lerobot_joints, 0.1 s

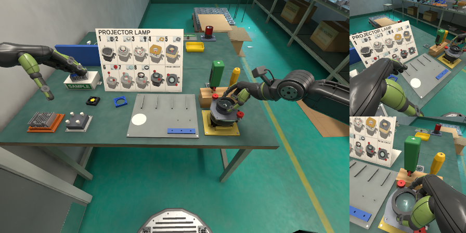R joints 75 67 -82 109 77 -43 57, 506 -212 127, -5 52 -85, 100 -2 -7, 39, tips 16 14 124, 17 90 124, 6 45 63, -10 43 56, -22 42 51. L joints 54 71 -26 100 111 -80 17, 440 292 288, -21 -54 -82, -93 36 1, 96, tips 15 12 123, 21 -106 124, 4 -106 125, -13 -107 122, -28 -104 102. Torso joints 397. Base. Head -1 51. Camera 98 -1 553, 63 -1 -78, -2 -100 0
{"right_j1.pos": 75.2, "right_j2.pos": 67.2, "right_j3.pos": -82.0, "right_j4.pos": 109.1, "right_j5.pos": 76.6, "right_j6.pos": -43.1, "right_j7.pos": 57.4, "right_grip.pos": 40, "right_thumb_x.pos": 15.7, "right_thumb_y.pos": 13.8, "right_thumb_z.pos": 124.2, "right_index_x.pos": 17.5, "right_index_y.pos": 90.3, "right_index_z.pos": 124.2, "right_middle_x.pos": 6.1, "right_middle_y.pos": 44.8, "right_middle_z.pos": 62.7, "right_ring_x.pos": -10.4, "right_ring_y.pos": 43.2, "right_ring_z.pos": 55.9, "right_little_x.pos": -22.1, "right_little_y.pos": 41.9, "right_little_z.pos": 51.1, "left_j1.pos": 53.5, "left_j2.pos": 70.6, "left_j3.pos": -25.9, "left_j4.pos": 99.7, "left_j5.pos": 110.8, "left_j6.pos": -79.6, "left_j7.pos": 16.9, "left_grip.pos": 100, "left_thumb_x.pos": 15.0, "left_thumb_y.pos": 12.0, "left_thumb_z.pos": 123.1, "left_index_x.pos": 21.1, "left_index_y.pos": -105.7, "left_index_z.pos": 124.2, "left_middle_x.pos": 4.0, "left_middle_y.pos": -106.2, "left_middle_z.pos": 125.3, "left_ring_x.pos": -12.6, "left_ring_y.pos": -106.9, "left_ring_z.pos": 121.5, "left_little_x.pos": -28.1, "left_little_y.pos": -104.4, "left_little_z.pos": 102.2, "t1.pos": 397.4, "forward.pos": 0.0, "left.pos": 0.0, "turn_left.pos": 0.0, "pan.pos": -0.9, "tilt.pos": 50.8}

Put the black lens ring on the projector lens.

{"right_j1.pos": 75.3, "right_j2.pos": 67.3, "right_j3.pos": -81.9, "right_j4.pos": 109.5, "right_j5.pos": 75.3, "right_j6.pos": -43.0, "right_j7.pos": 57.9, "right_grip.pos": 24, "right_thumb_x.pos": 21.3, "right_thumb_y.pos": 59.1, "right_thumb_z.pos": 109.0, "right_index_x.pos": 21.0, "right_index_y.pos": 31.3, "right_index_z.pos": 105.8, "right_middle_x.pos": 6.2, "right_middle_y.pos": 44.8, "right_middle_z.pos": 62.7, "right_ring_x.pos": -10.7, "right_ring_y.pos": 42.7, "right_ring_z.pos": 55.4, "right_little_x.pos": -21.7, "right_little_y.pos": 41.9, "right_little_z.pos": 51.0, "left_j1.pos": 53.5, "left_j2.pos": 70.6, "left_j3.pos": -25.9, "left_j4.pos": 99.8, "left_j5.pos": 110.8, "left_j6.pos": -79.6, "left_j7.pos": 16.9, "left_grip.pos": 100, "left_thumb_x.pos": 15.0, "left_thumb_y.pos": 11.9, "left_thumb_z.pos": 123.1, "left_index_x.pos": 21.1, "left_index_y.pos": -105.6, "left_index_z.pos": 124.2, "left_middle_x.pos": 4.0, "left_middle_y.pos": -106.2, "left_middle_z.pos": 125.3, "left_ring_x.pos": -12.6, "left_ring_y.pos": -106.9, "left_ring_z.pos": 121.5, "left_little_x.pos": -28.2, "left_little_y.pos": -104.4, "left_little_z.pos": 102.2, "t1.pos": 397.5, "forward.pos": 0.1, "left.pos": 0.1, "turn_left.pos": 0.0, "pan.pos": -0.9, "tilt.pos": 50.8}
